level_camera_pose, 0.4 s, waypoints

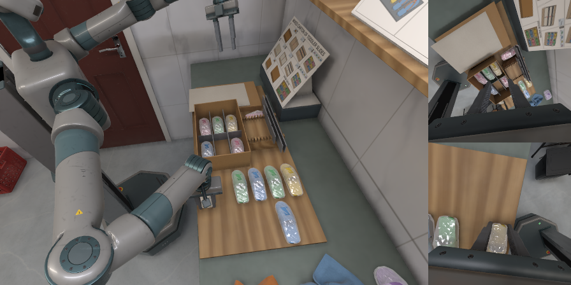R -94 782 347, 0 100 0, -99 0 -11, 42. L 20 442 912, 10 92 -38, 94 -21 -26, 48. Base. Camera 1631, -6 76 64, 100 8 0
R477695337500600500401500489042 L505610478510592462594479474048 B500500500

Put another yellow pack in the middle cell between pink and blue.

R478663340500600500401500489037
